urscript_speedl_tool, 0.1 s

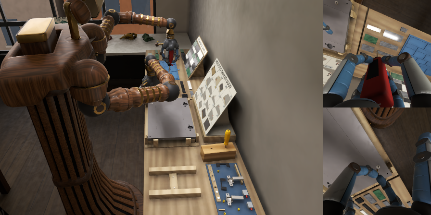R -78 971 1533, 0 100 -2, -27 2 96, 2, tips 0 -11 163, 139 0 163, 0 11 163, -139 0 164. L 58 815 1818, -1 100 0, -92 -1 38, 39, tips 0 30 177, 30 0 178, 0 -28 177, -28 -1 178. Base. Camera 1097, 0 57 82, 100 1 0

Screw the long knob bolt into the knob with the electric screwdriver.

speedl(in_tool([0.001, 0.006, 0.066, 0.00, 0.00, 0.00]), a=5) # right
rq_move(255) # right
set_thumb([0.000, 0.000, 0.000]) # right
set_index([0.000, 0.000, 0.000]) # right
set_middle([0.000, 0.000, 0.000]) # right
set_ring([0.000, 0.000, 0.000]) # right
speedl(in_tool([0.000, 0.000, 0.000, 0.00, 0.00, 0.00]), a=5) # left
rq_move(224) # left
set_thumb([0.000, 0.000, 0.000]) # left
set_index([0.000, 0.000, 0.000]) # left
set_middle([0.000, 0.000, 0.000]) # left
set_ring([0.000, 0.000, 0.000]) # left
set_base([0.000, 0.000, 0.00])
